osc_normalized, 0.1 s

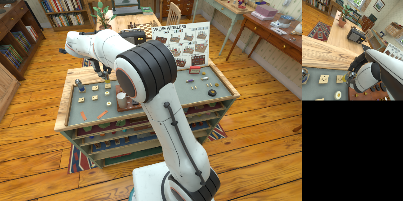R 712 258 131, 1 1 -100, 89 -46 0, 26, tips 21 42 176, 34 90 178, 8 89 177, -14 58 84, -30 58 75. Base. Camera 16 140 673, 62 -14 -77, -23 -97 0

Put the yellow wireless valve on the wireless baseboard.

[-0.045, -0.054, 0.029, -0.006, -0.001, -0.191, 0.83, 0.000, 0.000, 0.000, 0.000, 0.000, 0.000, 0.000, 0.000, 0.000, 0.000, 0.000, 0.000, 0.000, 0.000, 0.000, 0.000, 0.000, 0.000]
